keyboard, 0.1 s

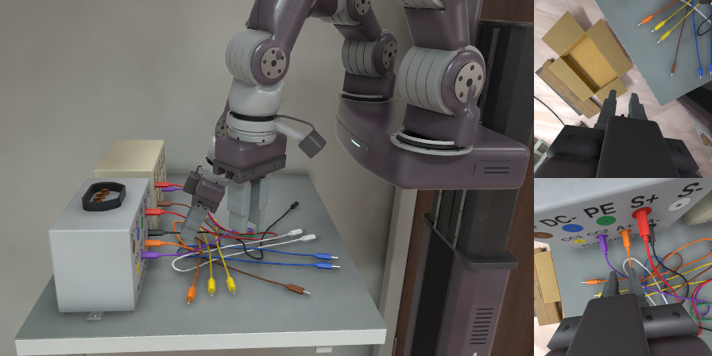R -139 431 859, -41 91 -3, -8 0 100, 20. L -18 289 620, -4 100 4, 65 0 76, 25. Base. Camera 524, 1 34 94, 100 -4 0

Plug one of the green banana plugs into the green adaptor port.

R> d14 r6 w20 e3 z5
